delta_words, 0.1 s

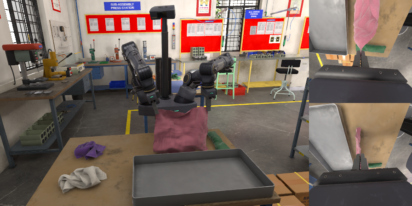R 1 393 1027, 26 97 3, -9 0 100, 2. L 293 392 1054, 9 100 1, -10 0 100, 2. Base. Camera 665, -1 32 95, 100 3 0

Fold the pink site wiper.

R left 1 down 14 away 11 tipaway 0 close 2 L left 1 down 14 away 11 tipaway 0 close 2 B500500500
